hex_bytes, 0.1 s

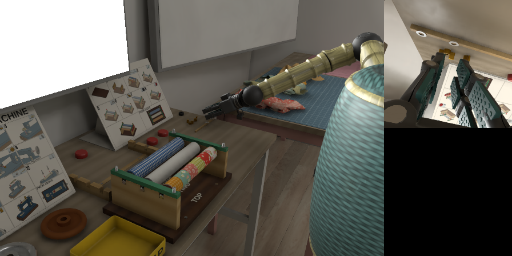R 105 592 1491, -74 53 42, -49 0 -87, 22. Base. Camera 1394, 2 41 91, 100 -4 0

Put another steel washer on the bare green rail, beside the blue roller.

8157FE81A800800800CEC800800800
